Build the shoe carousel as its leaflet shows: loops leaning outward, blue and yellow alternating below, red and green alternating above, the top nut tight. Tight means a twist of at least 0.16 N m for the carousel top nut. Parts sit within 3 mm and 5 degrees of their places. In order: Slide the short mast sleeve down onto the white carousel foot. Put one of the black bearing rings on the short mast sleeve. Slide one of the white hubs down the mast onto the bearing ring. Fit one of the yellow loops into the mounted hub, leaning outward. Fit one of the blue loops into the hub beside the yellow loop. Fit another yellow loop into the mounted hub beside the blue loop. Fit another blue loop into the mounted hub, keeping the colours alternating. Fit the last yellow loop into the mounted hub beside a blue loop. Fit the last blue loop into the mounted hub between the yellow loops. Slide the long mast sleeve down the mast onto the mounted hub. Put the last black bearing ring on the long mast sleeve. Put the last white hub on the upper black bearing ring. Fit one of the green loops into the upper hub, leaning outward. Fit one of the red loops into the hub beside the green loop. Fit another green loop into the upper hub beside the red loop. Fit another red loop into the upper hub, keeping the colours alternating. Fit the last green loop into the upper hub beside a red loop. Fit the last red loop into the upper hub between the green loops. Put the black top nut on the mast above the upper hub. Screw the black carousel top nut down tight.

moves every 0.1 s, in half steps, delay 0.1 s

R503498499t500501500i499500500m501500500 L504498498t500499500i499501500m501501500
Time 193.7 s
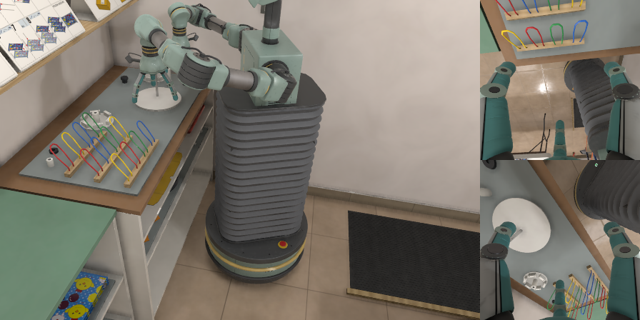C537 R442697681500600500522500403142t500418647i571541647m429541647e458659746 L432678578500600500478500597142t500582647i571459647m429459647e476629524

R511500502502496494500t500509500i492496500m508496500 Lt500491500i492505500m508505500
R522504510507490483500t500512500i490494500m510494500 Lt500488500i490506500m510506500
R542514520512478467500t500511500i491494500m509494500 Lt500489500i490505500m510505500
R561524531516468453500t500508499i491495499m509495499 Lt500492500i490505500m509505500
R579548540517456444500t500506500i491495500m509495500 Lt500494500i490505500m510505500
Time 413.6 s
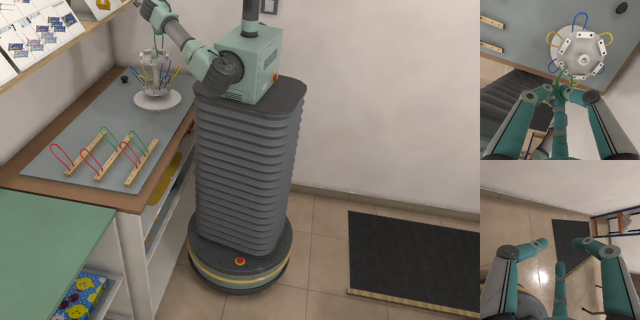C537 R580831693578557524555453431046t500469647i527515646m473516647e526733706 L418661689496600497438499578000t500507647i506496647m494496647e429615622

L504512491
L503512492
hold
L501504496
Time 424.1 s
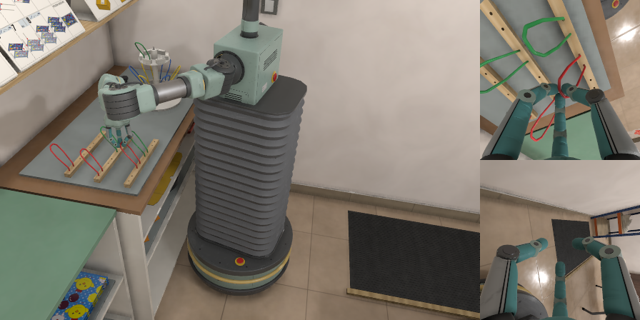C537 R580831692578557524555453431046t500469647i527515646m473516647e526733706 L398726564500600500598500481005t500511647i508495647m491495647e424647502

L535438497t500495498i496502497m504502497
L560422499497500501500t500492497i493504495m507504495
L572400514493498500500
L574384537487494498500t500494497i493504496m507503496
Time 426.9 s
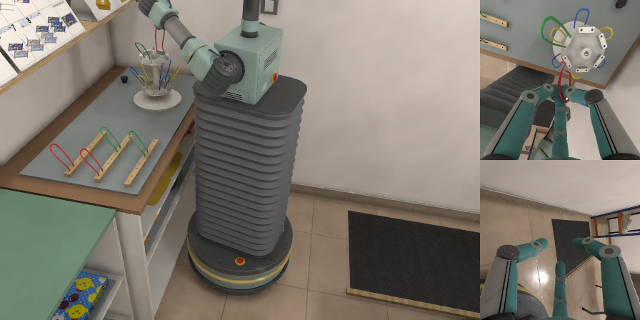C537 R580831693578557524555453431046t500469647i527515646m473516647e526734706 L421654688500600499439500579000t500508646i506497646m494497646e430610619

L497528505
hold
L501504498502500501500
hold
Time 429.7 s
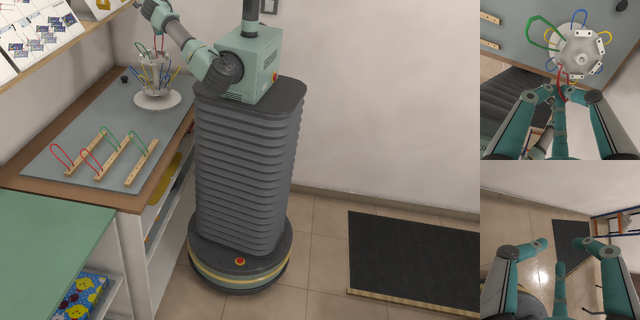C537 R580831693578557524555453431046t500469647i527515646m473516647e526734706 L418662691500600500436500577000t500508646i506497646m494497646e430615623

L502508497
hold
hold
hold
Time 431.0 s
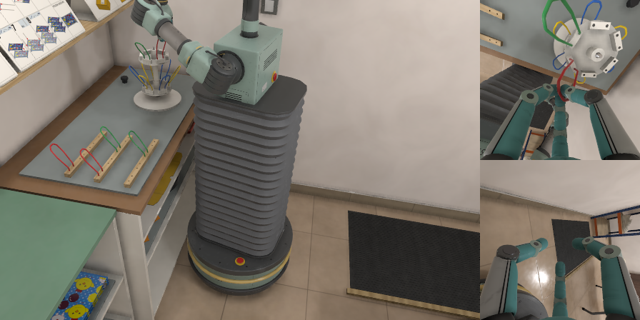C537 R580831693578557524555453431046t500469647i527515646m473516647e526734706 L424667683499600500435500576000t500508646i506497647m494497646e421617613

L517528478
L508524484500502500500
L490518482500518500500
L469508475500538500500
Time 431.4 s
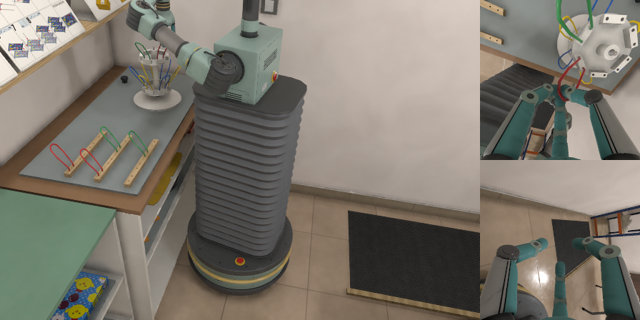C537 R580831693578557524555453431046t500469647i527515646m473516647e526733706 L426671680500600500435500576000t500508646i506497647m494497646e419620611

L440502468500566500500m507504496
L417498462500588500500
L399498468500602500500
L392496479500608500500
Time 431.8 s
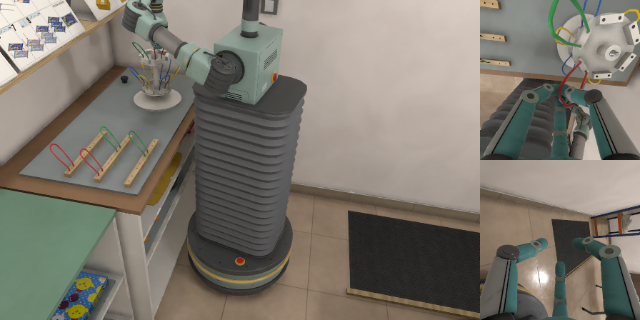C537 R580831693578557524555453431046t500469647i527515646m473516647e526733706 L415672675500600500471500596000t500508646i506498646m494497646e415619605

L388498496500612500500
L391496510500612500500
L402496522502604501500
L421496525502586501500
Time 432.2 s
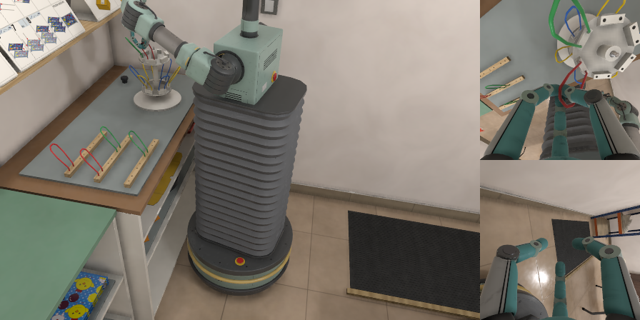C537 R580831693578557524555453431046t500469647i527515646m473516647e526733706 L400672676501600500521500598000t500508646i506498646m494497646e416619607

L468496508501536503500
L513498487501490503500
L531496478501470503500
L528496480502474501500
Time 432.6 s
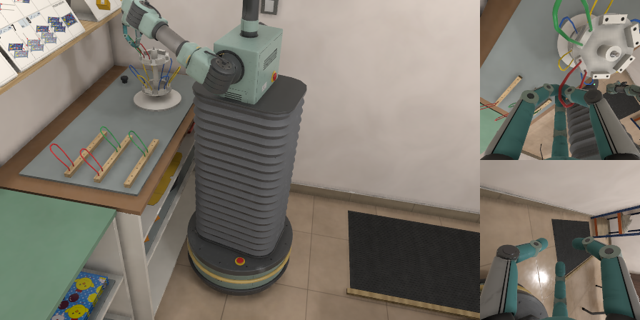C537 R580831693578557524555453431046t500469647i527515646m473516647e526733706 L396672677500600500537500593000t500508646i506497646m494497646e418619610

hold
hold
hold
hold
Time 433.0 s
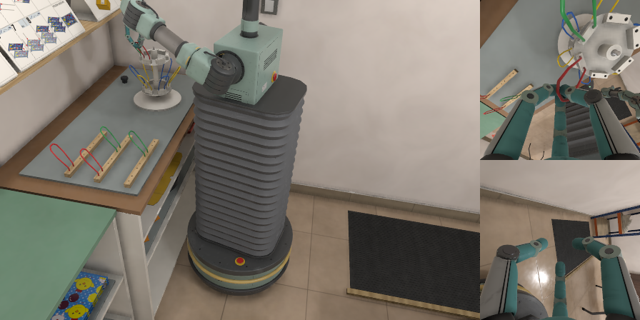C537 R580831693578557524555453431046t500469647i527515646m473516647e526733706 L397672676500600500532500595000t500508646i506497647m494497646e417619608

hold
hold
hold
Lt500499498i497501497m503501497
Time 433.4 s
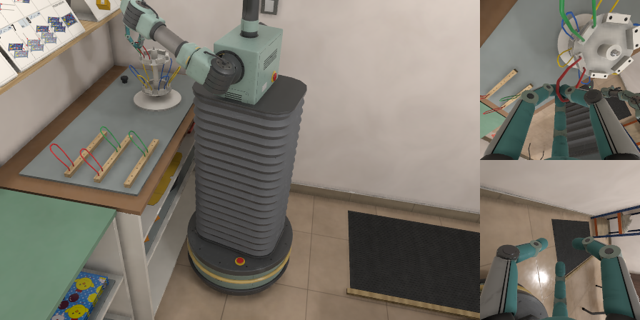C537 R580831693578557524555453431046t500469647i527515646m473516647e526733706 L397672676500600500532500595000t500508646i506497647m494497646e417619608

Lt500507500i505496499m495497499
Lt500511500i510493500m490494500
Lt500510501i510494501m490494501
hold
hold
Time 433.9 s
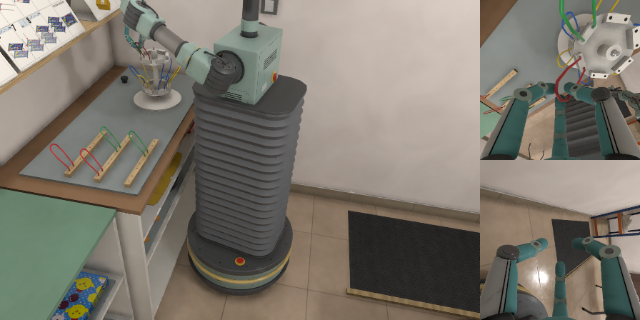C537 R580831693578557524555453431046t500469647i527515646m473516647e526733706 L397672676500600500532500595017t500518646i514492646m486492646e417619608

Lt500501500
L502494497
L501476496
L499454490500502500500
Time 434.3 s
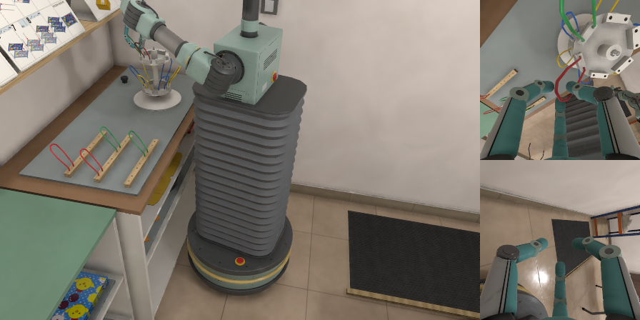C537 R580831693578557524555453431046t500469647i527515646m473516647e526733706 L397672676500600500532500595023t500520647i517490647m483490647e417619608

L494438470500508500500
L487438444500518500500
L479466415500532500500
L474498394500544500500
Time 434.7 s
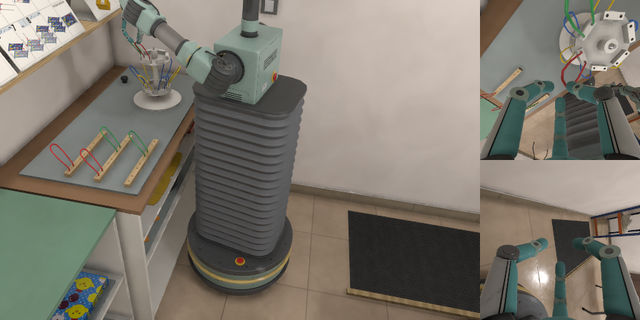C537 R580831693578557524555453431046t500469647i527515646m473516647e526733706 L395663670500600500539500592023t500520646i517490647m483490647e417613603

L467534378500556500500e443518379
L465558367500566500500
L463572359500572500500
L464580354500576500500
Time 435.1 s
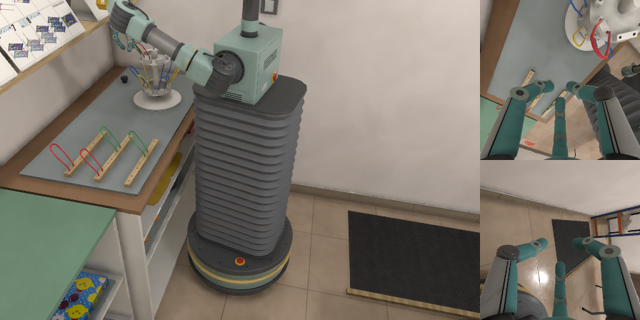C537 R580831693578557524555453431046t500469647i527515646m473516647e526733706 L390669654499600500562500578023t500520646i517490647m483490647e411615589

L462580353498578499500
L462582353498578499500
L462582353498580499500
L462582353500580500500
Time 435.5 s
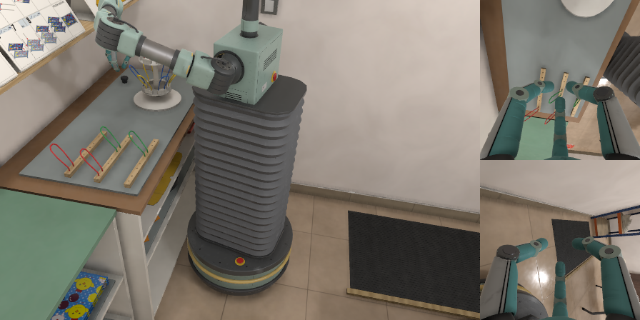C537 R580831693578557524555453431046t500469647i527515646m473516647e526733706 L384681632500600500588500547023t500520646i517490647m483490647e405621567

L464584354500576500500
L464586357500572500500
L465590360500564500500
L466592365498556499500
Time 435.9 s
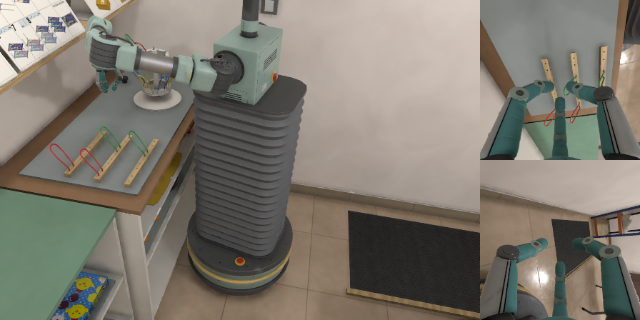C537 R580831692578557524555453431046t500469647i527515646m473516647e526733706 L377696607500600501600500505023t500520646i517490647m483490647e405630542

L470590382498544499500
L475584403499534502500
L485576435499522502500
L492566464
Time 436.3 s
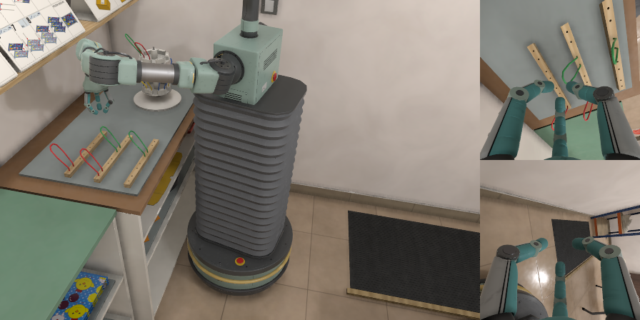C537 R580831692578557524555453431046t500469647i527515646m473516647e526733706 L373710591500600500599500484023t500520646i517490647m483490647e407637531

L498546484500506500500
hold
hold
hold
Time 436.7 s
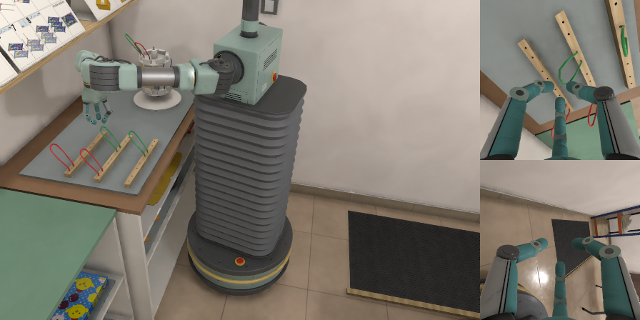C537 R580831692578557524555453431046t500469647i527515646m473516647e526733706 L372716589500600500598500481023t500520646i517490647m483490647e407640530

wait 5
L505496503
L504496505
hold
hold
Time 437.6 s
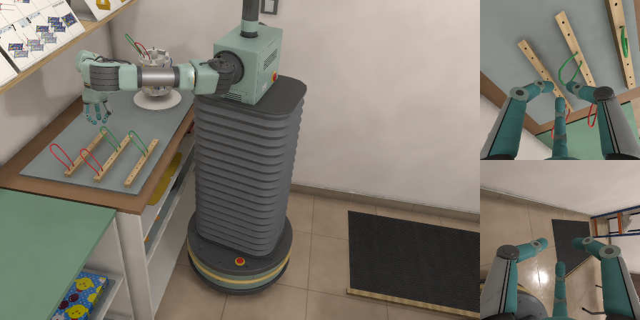C537 R580831692578557524555453431046t500469647i527515646m473516647e526733706 L372716590500600500598500481023t500520646i517490647m483490647e407640530

hold
hold
L503516499
L504534498
L504548498
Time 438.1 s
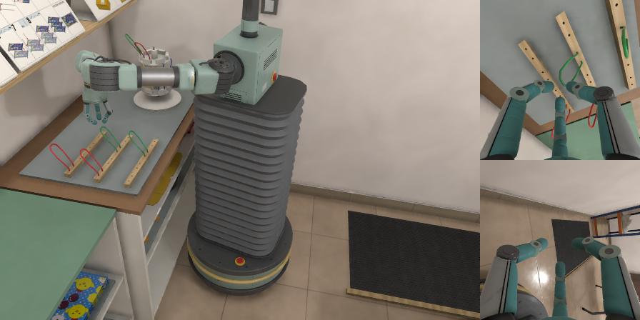C537 R580831692578557524555453431046t500469647i527515646m473516647e526733706 L372717590500600500598500481023t500520646i517490647m483490647e407641530

L503550499
L503536499
hold
hold
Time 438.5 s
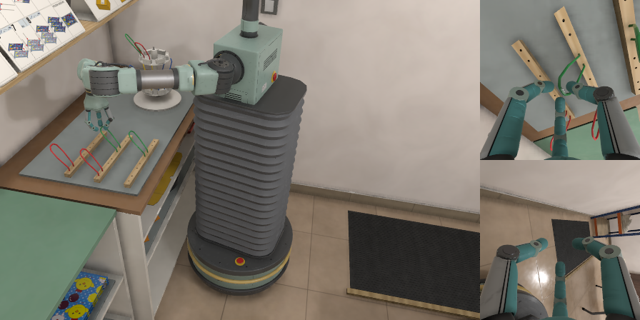C537 R580831692578557524555453431046t500469647i527515646m473516647e526733706 L372724590500600500598500481023t500520646i517490647m483490647e406645531

hold
hold
Lt500496500i496502500m504502500
L503500499t500495500i495503500
Lt500495500m504502500
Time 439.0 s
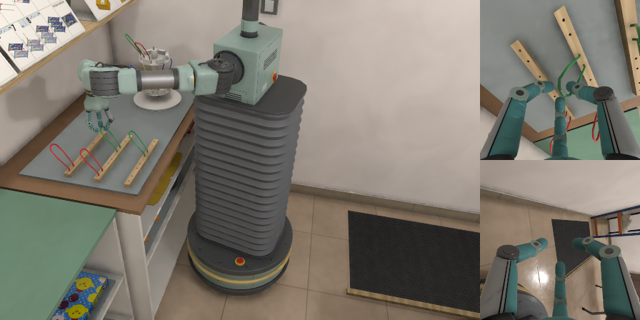C537 R580831692578557524555453431046t500469647i527515646m473516647e526733706 L373725590500600500598500481022t500519647i516491647m483491647e406645531

L503500499t500495500i495503500m505502500
L502500501t500495500i495503500m504502500
L502500501t500495500i495503500m504503500
L500502500t500495500i495503500m505503500
